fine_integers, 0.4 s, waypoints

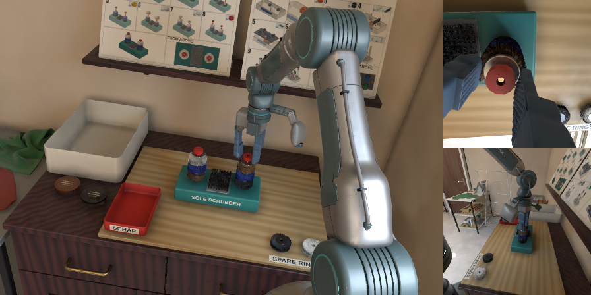R 617 114 175, -2 -5 -100, -40 -91 5, 37. Camera -409 270 855, 84 -5 -54, 1 -99 11
61679,11360,17535,30225,-6361,-88,3740

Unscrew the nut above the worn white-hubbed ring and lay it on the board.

60688,12532,17584,23880,-19779,-502,3740
